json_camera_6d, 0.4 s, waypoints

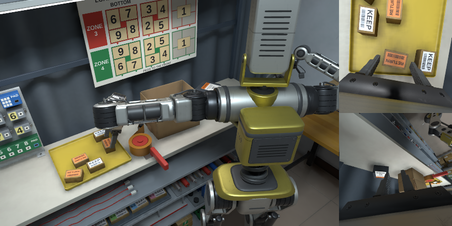R 475 -148 1337, -54 58 62, -13 67 -73, 30. L -280 125 1272, -28 86 43, -45 -51 73, 81. Base. Camera 890, -3 -81 -59
{"right": {"position": [0.475, -0.148, 1.337], "rotation": [0.835, 0.470, 0.287, -0.125, 0.670, -0.732], "gripper": 0.030}, "left": {"position": [-0.280, 0.125, 1.272], "rotation": [-0.851, -0.009, -0.525, -0.447, -0.513, 0.733], "gripper": 0.081}, "base": [0.000, 0.000, 0.000]}

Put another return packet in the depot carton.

{"right": {"position": [0.475, -0.148, 1.337], "rotation": [0.835, 0.470, 0.286, -0.125, 0.669, -0.732], "gripper": 0.030}, "left": {"position": [-0.279, 0.141, 1.284], "rotation": [-0.851, -0.008, -0.525, -0.446, -0.515, 0.732], "gripper": 0.075}, "base": [0.000, 0.000, 0.000]}
